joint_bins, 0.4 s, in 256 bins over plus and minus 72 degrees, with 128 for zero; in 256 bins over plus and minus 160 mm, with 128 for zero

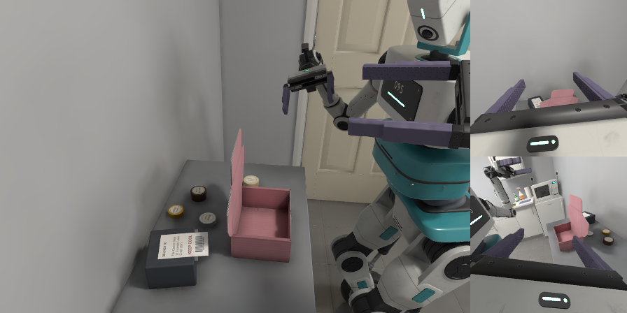R joints 12 30 19 132 -73 90 -8, 350 -132 269, 19 95 -26, 89 -28 -37, 128. L joints 25 56 54 130 -84 89 25, 379 356 479, 90 -43 -11, -39 -88 27, 128. Torso joints 326. Base. Camera 572 822 661, 0 -86 -52, -100 1 -1

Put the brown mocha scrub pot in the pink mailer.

128 128 128 128 128 128 128 255 128 128 128 128 128 128 128 255 128 148 130 144
